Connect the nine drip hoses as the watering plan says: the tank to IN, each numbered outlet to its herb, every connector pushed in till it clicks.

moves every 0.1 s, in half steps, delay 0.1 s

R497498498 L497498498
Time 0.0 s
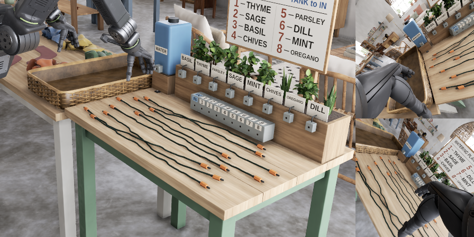C523 R472641656500600500552500586081t513490603i518589604m503590605r489590602l476588586e429542598 L399641731500600500449500414081t513510603i518411604m503410605r489410602l476412586e321568736

E510501
E535503
L497500501 E566506
R497498501 E589508
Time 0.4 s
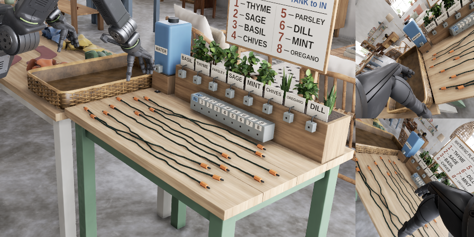C523 R472641656500600500552500586081t513490603i518589604m503590605r489590602l476588586e429542598 L399641731500600500449500414081t513510603i518411604m503410605r489410602l476412586e321568736

E592509
E572507
hold
hold
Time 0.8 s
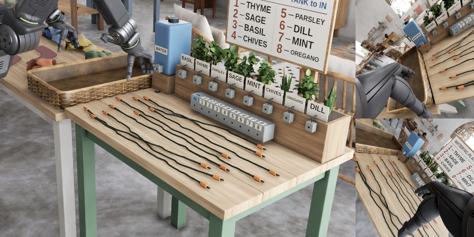C523 R472641656500600500552500586081t513490603i518589604m503590605r489590602l476588586e429542599 L399641732500600500449500414081t513510603i518411604m503410605r489410602l476412586e321568736

hold
hold
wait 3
R497496499 L496494498
R497484499e503488501 L496484498e500486500
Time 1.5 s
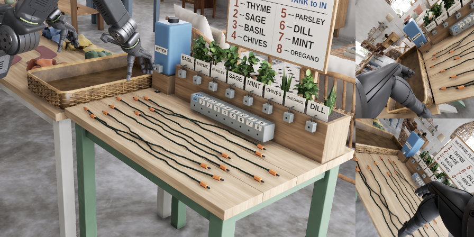C523 R472641656500600500552500586081t513490603i518589604m503590605r489590602l476588586e429542599 L399641732500600500449500414081t513510603i518411604m503410605r489410602l476412586e321568736

R496468498e503470501 L497468499e500470500
R496450498e499452503 L497452499e500456500
R496438498e494442509 L497438499e497448499
R497438499e494444509 L496438500e497446499
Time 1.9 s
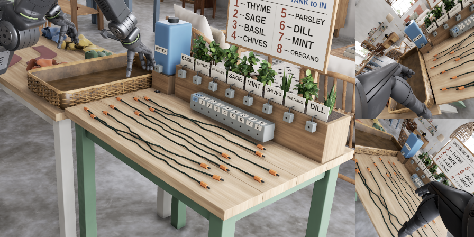C523 R472637656500600500552500586081t513490603i518589604m503590605r489590602l476588586e428537599 L399636731500600500449500414081t513510603i518411604m503410605r489410602l476412586e321564736

R496446500e499448505 L496446500e500450500
R496450500e504452502 L497452499e502452499
R497450499e504452502 L497452499e503452501
R499448498e504450502 L497448499e501452502
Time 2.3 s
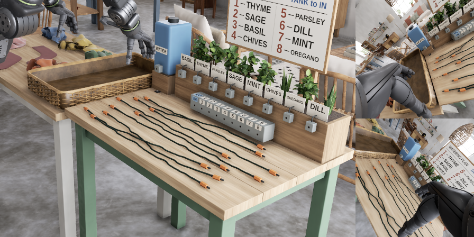C523 R472626656500600500552500586081t513490603i518589604m503590605r489590602l476588586e427527599 L399626732500600500449500414081t513510603i518411604m503410605r489410602l476412586e320554736

R497454499e508456498 L496454498e503454501
R495468499e515470493 L496468498e505464501
Re511486496
L497496499
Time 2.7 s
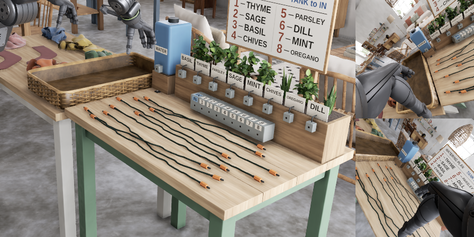C523 R472618656500600500552500586081t513490603i518589604m503590605r489590602l476588586e428519599 L399618731500600500449500414081t513510603i518411604m503410605r489410602l476412586e320546736

hold
hold
hold
hold
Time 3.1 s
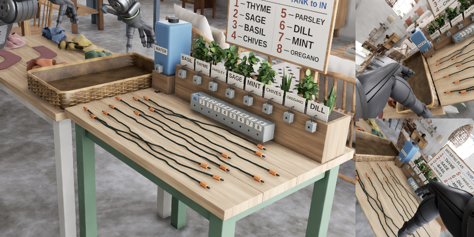C523 R472618656500600500552500586081t513490603i518589604m503590605r489590602l476588586e429518598 L399618731500600500449500414081t513510603i518411604m503410605r489410602l476412586e321545736

hold
R499498498 Li499500500m500510501r500506501l500501500
Li497500500m500537490r500528499l501515506
Li496500500m501549469r501552479l504541500
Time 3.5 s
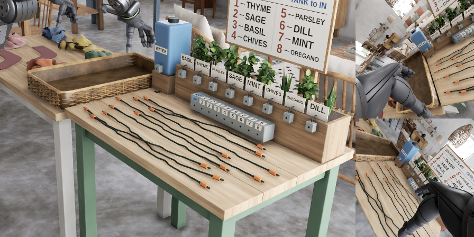C523 R472618656500600500552500586081t513490603i518589604m503590605r489590602l476588586e429518598 L399618731500600500449500414081t513510603i518411604m503413606r490411602l476413586e321545736

Li496500500m502536462r502547457l506552478
Lm501515472r500525460l504536462
Lr501504476
Lm500502494l500500485
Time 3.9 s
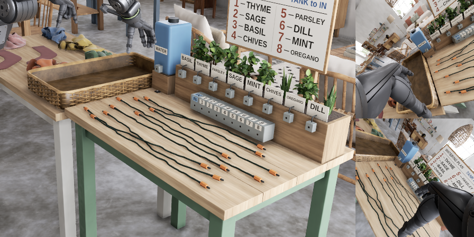C523 R472618656500600500552500586081t513490603i518589604m503590605r489590602l476588586e429518598 L399618731500600500449500414061t513510603i513412604m505462569r491467565l482467567e321545736

Lm500501496r500499497l501500496
Lr500500498
Ri499500500m500490501r500495501l500499500 Ll501500498
Ri497500500m500463490r500472498l501485506
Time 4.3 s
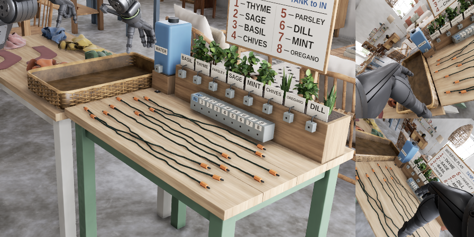C523 R472618656500600500552500586081t513490603i518589604m503590605r489590602l476588586e429518598 L399618731500600500449500414060t513511603i513412604m505464563r491466556l482468553e321545736

Ri496500500m501451469r501448478l504459500
Ri496500500m502464462r502454460l506448478 Ll500500499
Rm501485472r501476459l504465462
Rm501496488l502487468
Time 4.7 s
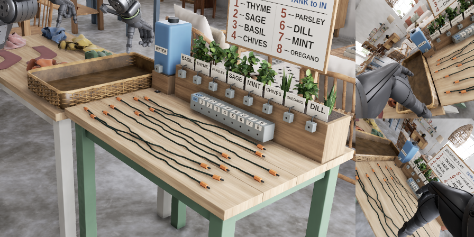C523 R472618656500600500552500586062t513490603i514589604m504540577r491539581l481545585e429518598 L399618731500600500449500414060t513511603i513412604m505464563r492466556l482468551e321545736

Rm500498494r500499494l500500485
Rr500500498l500500494
Rm500500497r500500498l500501497
R503502493501502497500
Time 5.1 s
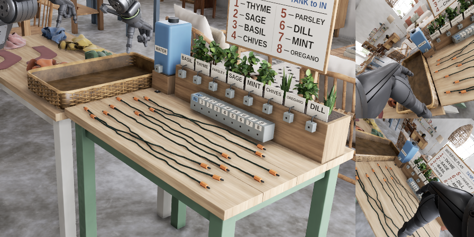C523 R472618656500600500552500586061t513489603i513589604m505536564r491533558l482533552e429518598 L399618731500600500449500414060t513511603i513412604m505464563r492466555l482468551e321545736

R515512482501504495500
R527526467501508490500r500500499
R537542457500512488500
R538564454499512487500l500499500
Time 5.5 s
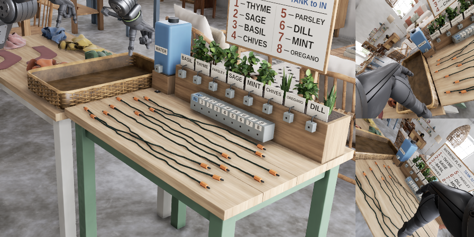C523 R475620653503600500554498584061t513489603i513589604m505536562r492533556l482533550e431522593 L399618732500600500449500414060t513511603i513412604m505464563r492466555l482468551e321545736

R532584460496512486500e554616416
R520604479492508486500e559642424
R504618502487502487500e563662446
R487624533485496486500e565674477
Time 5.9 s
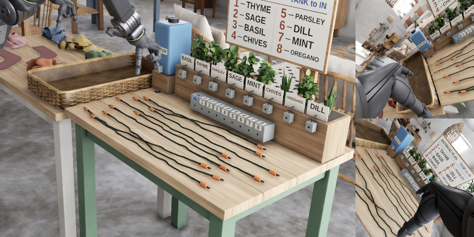C523 R482634646510599498559495580061t513489603i513589604m505536562r492533556l482532550e440541578 L399618731500600500449500414060t513511603i513412604m505464563r492466555l482468551e321545736

R471616564483488484500e563676508
R458600589482482483500e559668537
R448578604483478480500
R444554609485476479500
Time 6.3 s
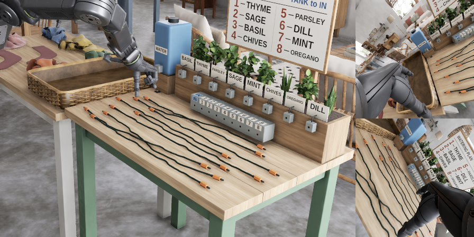C523 R479656655519598490554498584061t513489603i513589604m505536562r492533556l482532550e451572577 L399618731500600500449500414060t513511603i513412604m505464563r492466555l482468551e320545736

R447532602487478478500e531598579
R456516585490480480500e523568573
R467504565492484484500
R478500537
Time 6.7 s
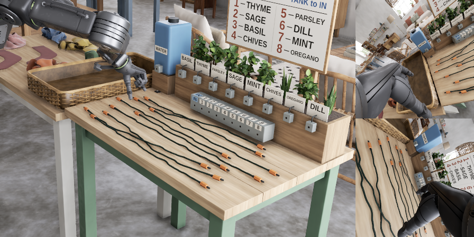C523 R471664673533593485542500591061t513489603i513589604m505536562r492533556l482532550e457591590 L399618732500600500449500414060t513511603i513412604m505464563r492466555l482468551e321545736

hold
hold
R497498499
hold
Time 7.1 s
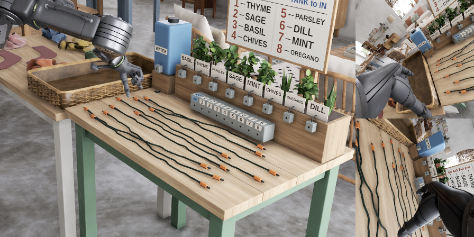C523 R468664678537592484539500592061t513489603i513589604m505536562r492533556l482532550e458594595 L399618731500600500449500414060t513511603i513412604m505464563r492466555l482468551e321545736

hold
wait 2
R496498498
hold
R495496499
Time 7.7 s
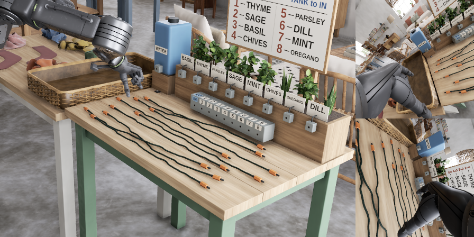C523 R468664678537592484539500592061t513489603i513589604m505536562r492533556l482532550e458594595 L399618731500600500449500414060t513511603i513412604m505464563r492466555l482468551e321545736

hold
hold
hold
B501499500
B503495498
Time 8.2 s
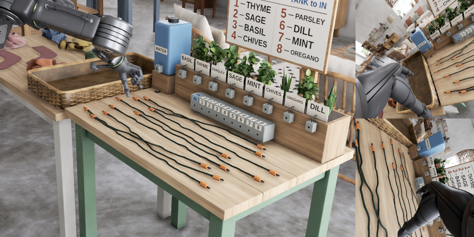C523 R468664678537592484539500592061t513489603i513589604m505536562r492533556l482532550e458594595 L399618731500600500449500414060t513511603i513412604m505464563r492466555l482468551e321545736

R499500498 B507489495
B513482492
B518475489
B522469486
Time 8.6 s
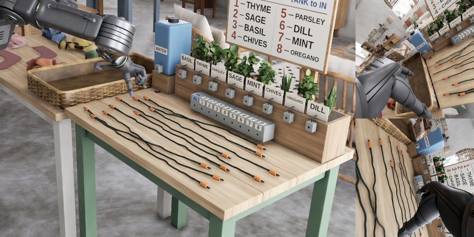C523 R473663676537591484540500592061t513489603i513589604m505536562r492533556l482532550e463594594 L405618731500600500447500415060t513511603i513412604m505464563r492466555l482468551e328545737

B525463484
B529458482
B532453479
B534449477
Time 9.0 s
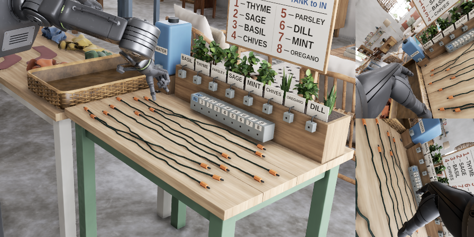C523 R495664671536592482544500590061t513489603i513589604m505536562r492533556l482532550e480594588 L429618729500600500443500418060t513511603i513412604m505464563r492466555l482468551e352545738

B536446476
B538444476
B539442475
B540442475
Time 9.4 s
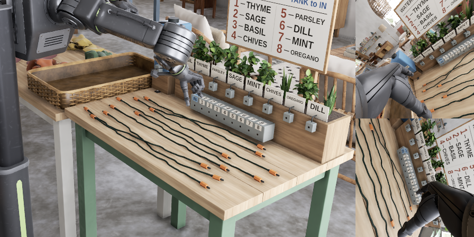C523 R526664660534592479550500586061t513489603i513589604m505536562r492533556l482532550e505594579 L465618722500600500438500422060t513511603i513412604m505464563r492466555l482468551e388545737

B539442475
B538443475
B537446476
B535449478
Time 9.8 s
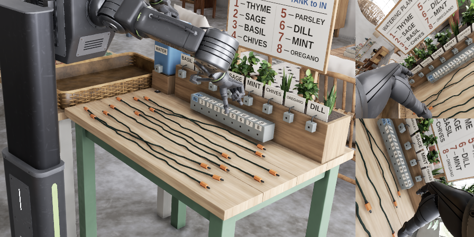C523 R558664646533592477557500582061t513489603i513589604m505536562r492533556l482532550e531594567 L502618713500600500432500427060t513511603i513412604m505464563r492466555l482468551e426545734

B532453479
B529457481
B526462483
B522468486
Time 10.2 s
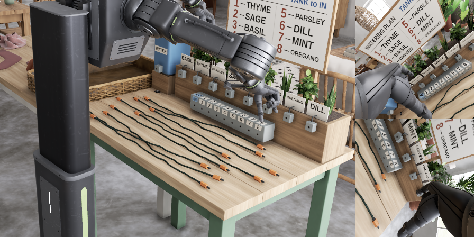C523 R584664633531592475562500578061t513489603i513589604m505536562r492533556l482532550e552594555 L533618703500600500427500431060t513511603i513412604m505464563r492466555l482468551e458545729

B518475489
B513481492
B508488495
hold
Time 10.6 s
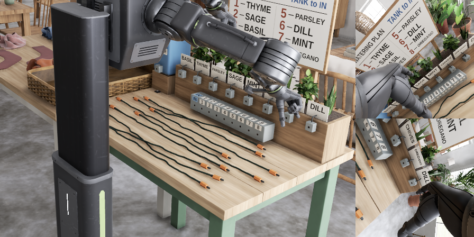C523 R599664624530592474565500576061t513489603i513589604m505536562r492533556l482532550e563594548 L549618696499600500425500434060t513511603i513412604m505464563r492466555l482468551e475545725

hold
hold
hold
hold
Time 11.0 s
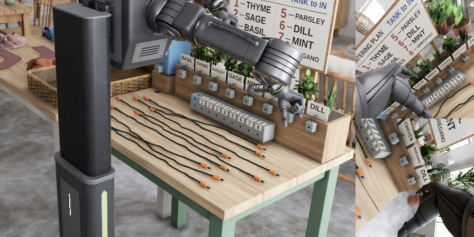C523 R599663624530592474565500576061t513489603i513589604m505536562r492533556l482532550e565594548 L550618696500600500425500434060t513511603i513412604m505464563r492466555l482468551e477545725

hold
hold
hold
hold
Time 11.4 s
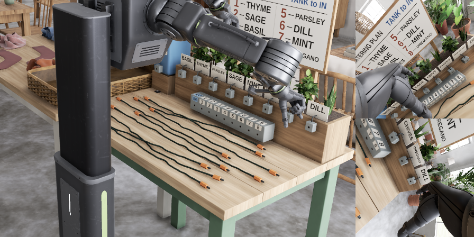C523 R600664624530592474565500576061t513489603i513589604m505536562r492533556l482532550e565594548 L551618696500600500425500434060t513511603i513412604m505464563r492466555l482468551e477545724

R492504506t500505501i500491500 L478510516502502501500t500495501i500505501
R491510511t500509500i500485493 L465524531505502504500t500491500i500510496
R487516518t500511496i500485488 L447540549507504504500t500489496i500512491
R483520522t500512489i500489488 L432550563509504505500t500487489i500509488e456516539
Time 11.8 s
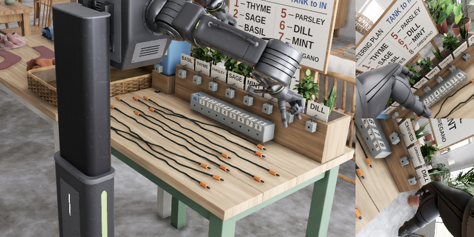C523 R599665624530592474565500576050t513494604i513578603m505536562r492533556l482532550e565595548 L548620698499600501424500435052t513506604i512419606m505464563r492466555l482468551e475545726

R481522525t500511488i501490494 L421556569510506506500t500489487i501509489e449516540
R478526529t500511491i501490498 L418556570509506508500t500489491i501510495e447522539
R477530530t501511496i502489500 L418558570509506508500t501489496i501510498e446526538
R477532533t501510498i501495500 L420558571509504508500t501490499i501510500e443534538
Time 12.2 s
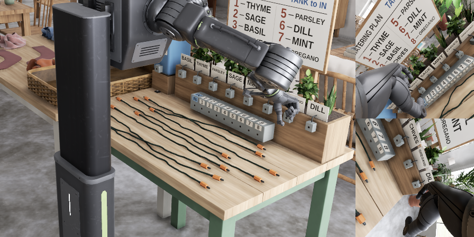C523 R596669629530592474565500576027t513510592i513563592m505536562r492533556l482532550e566599552 L535629710496600507422501437029t513490592i513434592m505464563r492466555l482468551e466548734

R477534533t501511499i500495500 L421558572511504509500t501489499i500505499e431550546
R477534536t500502499i500497499 L421560572511506509500i501506500e417566550
R474534536t500505498i502490496m500500498r500500498l501501498 L420560574510506506500t499502500i500503499l500500499e408576545
R474534536501498498500t500498500i500498500m500500501r500501500l501500500 L420562574510504506500t500497498i502511496m500500498r500500498l500500498e405582537
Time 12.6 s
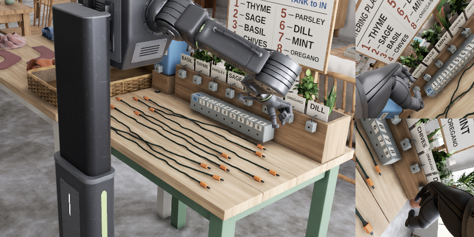C523 R593675635530592474565500576012t514521590i514556592m505536562r492533556l482532550e567605558 L521640723491599513420500440011t514477590i514443592m505464562r492466555l482468551e454557742

R474534533t501502500m500500501 L423562571510504506500t500501500i500502500m500499500r500499500l500499500e399586528
R477534533i499502501r500500501 L426566571510504506500t501498500i500499501r500500501e401590517
R477534533t501508498i502493497m500500498r500500499l500500499 L428568570510506506500t501497499i500502500m500500501r500500501l501500500e398588507
R477536533t500501500i500501500m500501500r500499500l500501500e499524523 L430570572510506506500t501489496i502510495m500500497r500500498l500500498e405578497
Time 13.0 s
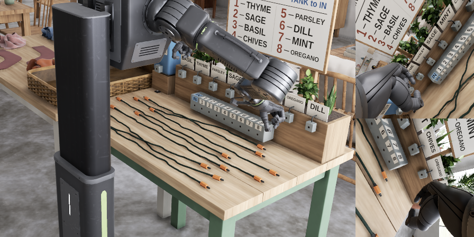C523 R588682641531592474565500576010t515523590i515553591m505536562r492534556l482532550e567612565 L508652737487597519418501443009t514477590i515447591m505463562r492466555l482467550e435572748

R478536531t499500501m500500501r500500501e496534539 L431572573509504505500t500500501i500498501m501500500r500500499l500501500e417566489
R479538530498500499500t500498501m500500501r500500501 L434574573509504505500t500503502m500500501r500500501l500500501e434548488
R478540529 L440578570509504505500
R479540527l500499500 L444580568507504504500r500500501
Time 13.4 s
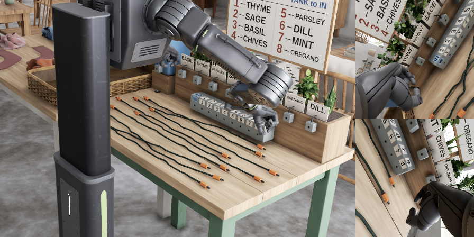C523 R585689647531591474565500576008t514525590i515554591m505537562r492534556l482533550e567618571 L495665751484596525416500446005t515474590i515448591m505464561r492466555l482467550e420585746

R482540524 L450584567507502504500
R483540522 L452586567506502502500
R486536519 L454588566506504502500e501544493
R488532516 L455590561507504504500e508546494
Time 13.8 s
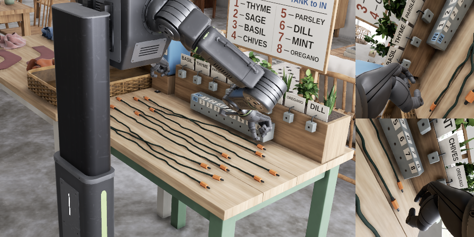C523 R581696652531591473565500576008t515524590i515554591m505537562r492534556l482532550e564624578 L486681764482594529415500447008t515476591i515445592m505464562r492466556l482467550e416590745

R491528513 L460590555507504504500
R492524509 L468586546506502502500
R493518508 L477570533504502501500
R495514503 L484552521504502501500
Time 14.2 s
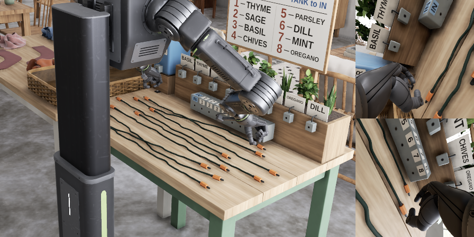C523 R580702655531591473564500576008t515524590i515554591m505537562r492534556l482532550e562628581 L478697775480592533414500449009t515476591i515445592m505464562r492466556l482467550e418599744

R496508502 L492528509
hold
hold
hold
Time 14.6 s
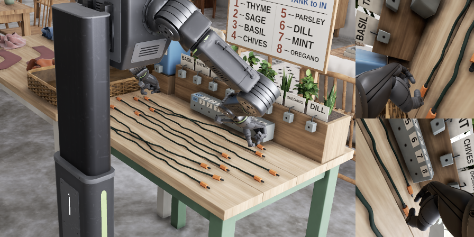C523 R579704656531591474564500576008t515524590i515554591m505537562r492534556l482532550e562629583 L476704778480591535413500450009t515476591i515445592m505464562r492466556l482467550e420603743

hold
hold
R503500497
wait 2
L500498497
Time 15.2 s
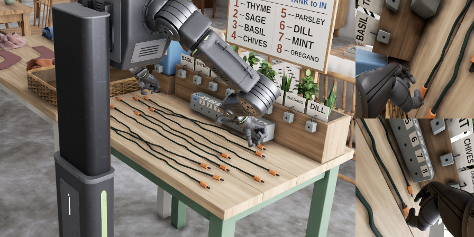C523 R579704656531591474564500576008t515524590i515554591m505537562r492534556l482532550e562629583 L476704778480591535413500450009t515476591i515445592m505464562r492466556l482467550e420603743

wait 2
R500506497500508500500t500501500i500499500r500500499 L501506496500492500500t500498499i500502499
R500516497500518500500t500505498i501495498m500500499r500500498l500501499 L504514495500484500500t500495498i500505498m500500499r500500498l500500499
R500520500500522500500t500502500i500499500m500501500r500500499 L505518494500480500500t500498499i500502499m501500500r500500499
R500520500500522500500t500505498i500495498m500500499r500500499l500500499 L504518495502482501500t500496499i500504499m500500499r500500499l500500499
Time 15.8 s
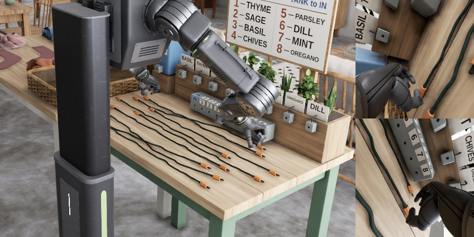C523 R579705656530591472568500573006t515526590i515553591m505537562r492534555l482533550e561630584 L476706778479591534416500446006t515474590i515447591m505464562r492466555l482467550e421604743

R498518499500516500500t500499501i500500501m500500501r500500501l500500501 L501518496502486501500t501494497i501506497m500500497r500500497l501500498
R498518499500512500500t500502499i501496499m500500499r500500499l501500500 L501518496500490500500t500502501i500499501m500500501r500500501l501500501
R498518499t500498501i500502501m500500501r500500501l501500501 L500516497l500500501
R498518499 L500516497500498500500m500500502r500500502
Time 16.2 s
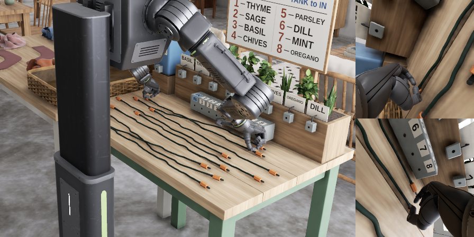C523 R579709656526591469576500565003t515528589i515550591m505537562r492534555l482533550e558633587 L477709777475591532421500439000t515469588i516452589m505464560r492466553l482467549e425608742

R498514499i499503501 L500514497
R500510497 L500510497e514506499
R500506497
hold
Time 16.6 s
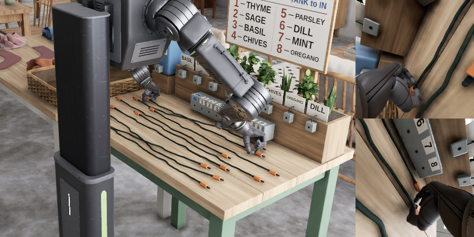C523 R579712656526591468577500564005t515527590i515552591m505537562r492534556l483533550e557634588 L477712777475591532422500438005t515474590i515448591m505464562r492466555l482467550e427610741

hold
Rt500503501i500498501 Lt500497500i500502500
Rt500505501i501496501 Lt500494500i500504500
Lt500495500i500504500
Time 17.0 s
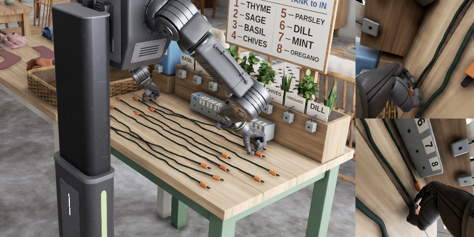C523 R579712656526591469576500564003t515528590i515552591m505537562r492534556l483533550e557634588 L477712777475591532422500438004t515473590i515449591m505464562r492466555l482467550e427609742

Rt500504500i501495500 L498500499i501504500
Rt500500499i500495500 Lt500501500i501504500
Rt501507496i501492496m500500499r500500499l500500499 Lt500498498i500504498
Rt502516490i503485490m500500497r500500497l500500498 Lt501488493i502512493m500500498r500500498l501500498
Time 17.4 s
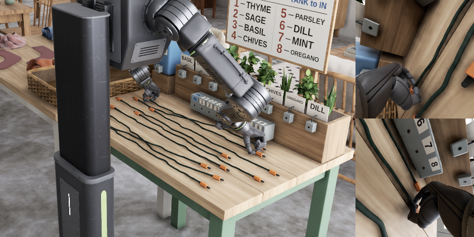C523 R579712656526591469576500564000t515530591i515548592m505537562r492534556l483533550e557634588 L477712777475591532422500438000t515470590i516452591m505464562r492466555l482467550e427609742

Rt504522484i505480484 Lt503480487i504518487m500500497
Rt503521485m500500497r500500497l501500498 Lr500500497
R500494497t503519487i504482487m500500497l501500498 L500492497t503481487m500500497l501500498
R498486499t502514492i503486492r500500498 L500484497t502485491i503514491r500500498
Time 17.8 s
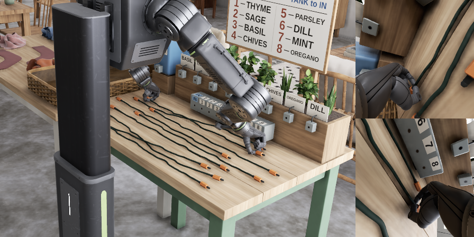C523 R579712656526591469576500564000t515533589i516547591m505537559r492533552l483533548e557634588 L477712777475591532422500438000t515468589i516454590m505464559r492466553l482467548e427610742

R499474502t501510495i502490495m500500497r500500498l500500498e511488499 L501474496t501489495i502510495m500500497r500500498l500500498
R493464505t501509495r500500498l500500498e513486501 L505466491t501491496i502509496r500500498l500500498
R489454509t501510494m500500498r500500498e513484501 L509454487m500500497r500500498
R485450514m500500498r500501498l500500498 L513448482t501490495i501510495r500500498l500500498
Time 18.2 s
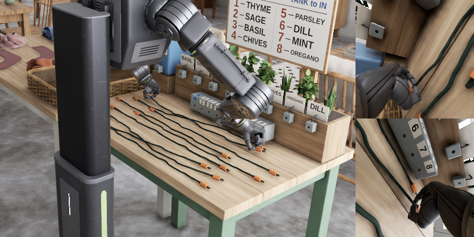C523 R579708657526591469576500565000t515532590i516547591m505537556r492533550l482533545e559633588 L477708776475591532422500438000t515468590i517453591m505464556r492467550l482467545e425607742

R488462511t501512494i502489494m500500498 L510460485
Rt502514492i503487492m500501498l500501499 Lt501487493i498511493m500499499r500499498l500499499
Rt501510494i502490494r500501499l500501499 Li497510494m500499499l500499499
Rt501510494 Lt501489495i497509495m500499499
